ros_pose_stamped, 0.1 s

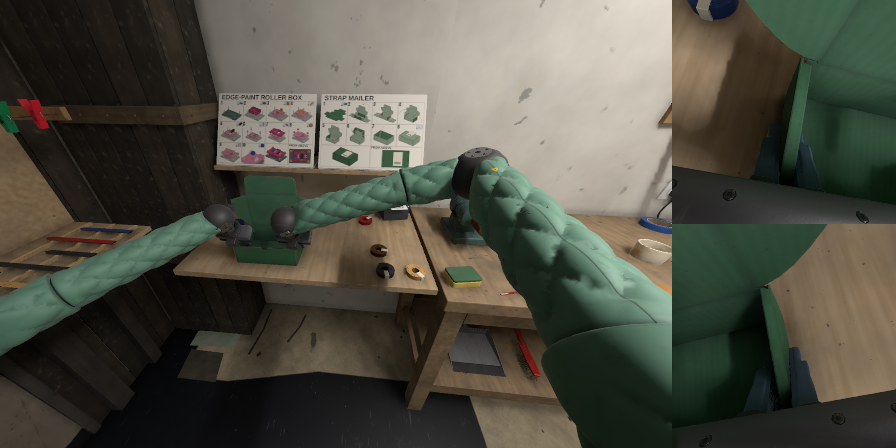R 843 27 35, 56 -13 -82, -24 -97 -1, 13. L 891 230 28, 54 -13 -83, -23 -97 0, 9. Base. Head -8 31. Camera 153 -10 540, 84 -12 -52, -14 -99 0
right_pose: {position: {x: 0.8432, y: 0.0273, z: 0.0345}, orientation: {x: 0.947, y: -0.114, z: 0.298, w: 0.033}}
right_gripper: {position: 0.0125}
left_pose: {position: {x: 0.8914, y: 0.2299, z: 0.0280}, orientation: {x: 0.950, y: -0.109, z: 0.290, w: 0.034}}
left_gripper: {position: 0.0091}
base: {forward: 0.0000, left: 0.0000, turn_left: 0.000}
head: {pan: -0.141, tilt: 0.540}

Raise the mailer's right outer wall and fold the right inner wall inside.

right_pose: {position: {x: 0.8434, y: 0.0276, z: 0.0340}, orientation: {x: 0.947, y: -0.116, z: 0.298, w: 0.036}}
right_gripper: {position: 0.0079}
left_pose: {position: {x: 0.8923, y: 0.2300, z: 0.0258}, orientation: {x: 0.947, y: -0.110, z: 0.299, w: 0.034}}
left_gripper: {position: 0.0065}
base: {forward: 0.0000, left: 0.0001, turn_left: 0.000}
head: {pan: -0.138, tilt: 0.540}
